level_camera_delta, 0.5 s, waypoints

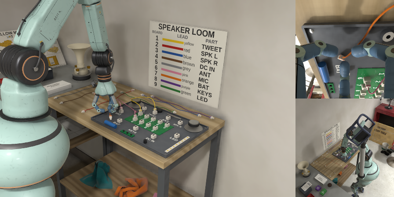R -173 569 1178, 6 100 -5, 96 -4 29, 25, tips 0 -20 133, 18 10 133, -18 10 133. Base. Camera 603, 1 39 92, 100 -2 0

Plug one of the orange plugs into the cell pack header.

R512509479501557501499t500500500i500500501m500500500 B500500500
